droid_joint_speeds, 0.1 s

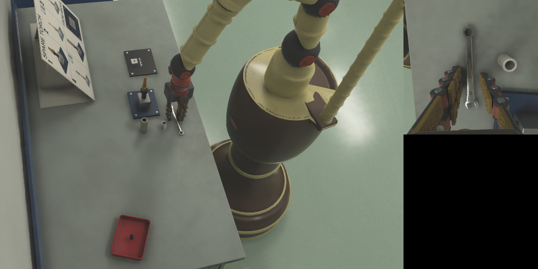R joints 11 4 45 109 0 21 -98, 427 -75 21, 0 0 -100, 100 -6 0, 30. Torso joints 251. Base. Camera 932 759 1432, -33 -43 -84, -90 42 14

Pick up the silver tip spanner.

[0.00, -0.01, 0.00, 0.01, 0.00, -0.01, 0.00, 0.85, 0.000, 0.000, 0.000, 0.00]
